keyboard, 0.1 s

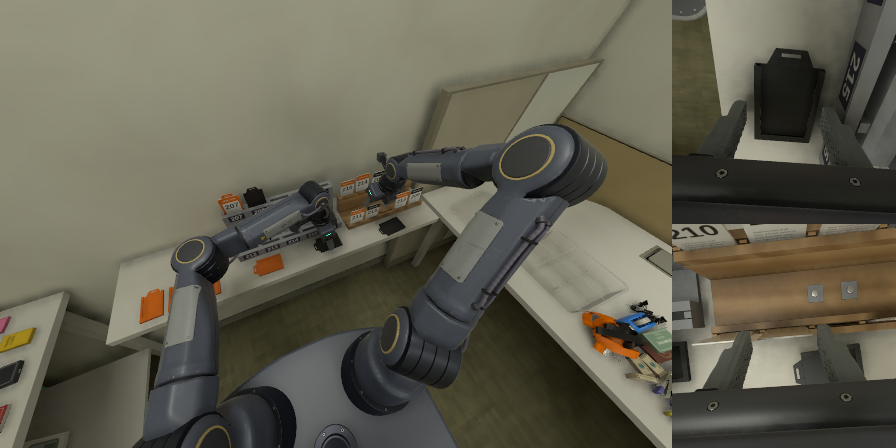R 140 569 561, -16 92 36, 92 0 39, 57. L -31 653 456, 13 99 6, -39 0 92, 65. Base. Camera 685, 0 78 63, 100 0 0

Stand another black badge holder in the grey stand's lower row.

L> f3
